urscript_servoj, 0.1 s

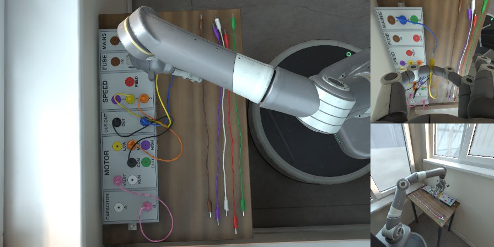R joints -7 35 -62 68 -10 118 119, 563 -282 185, -4 2 -100, -89 46 5, 4, tips 0 -16 159, 30 102 173, 0 11 160, -30 102 173. Torso joints 506. Base. Camera 614 11 1373, -4 -11 -99, -90 43 -1
servoj([-0.1172, 0.6170, -1.0895, 1.1895, -0.1673, 2.0541, 2.0715])
rq_move(249)
set_thumb([0.000, -0.016, 0.159])
set_index([0.030, 0.102, 0.173])
set_middle([0.000, 0.011, 0.160])
set_ring([-0.030, 0.102, 0.173])
set_torso([0.506])
set_base([0.000, 0.000, 0.0000])

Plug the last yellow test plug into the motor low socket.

servoj([-0.2707, 0.6196, -1.1719, 1.2406, -0.1023, 2.0146, 2.3123])
rq_move(255)
set_thumb([0.000, 0.000, 0.149])
set_index([0.030, 0.101, 0.173])
set_middle([0.000, -0.012, 0.144])
set_ring([-0.030, 0.101, 0.173])
set_base([0.000, 0.000, -0.0004])
